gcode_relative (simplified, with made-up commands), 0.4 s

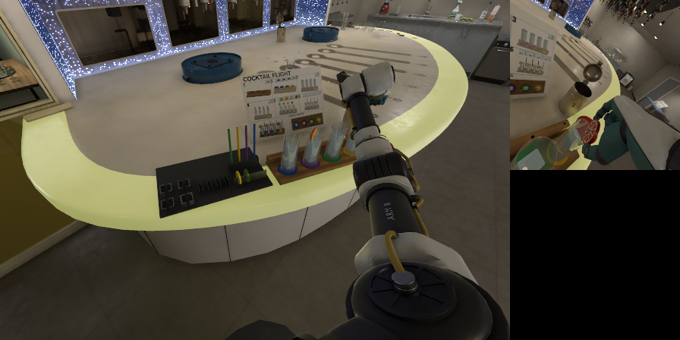R 432 -819 222, 9 -23 -97, 35 -90 25, 30, tips 15 16 125, 15 76 125, 7 45 62, -10 42 56, -22 41 51. Base. Head -35 41. Camera 64 -56 595, 60 -43 -67, -58 -81 0

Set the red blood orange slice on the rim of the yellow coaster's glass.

G91 G1 X-0.1 Y-0.3 Z-6.4 A0.0 B0.0 C0.0 S14.0
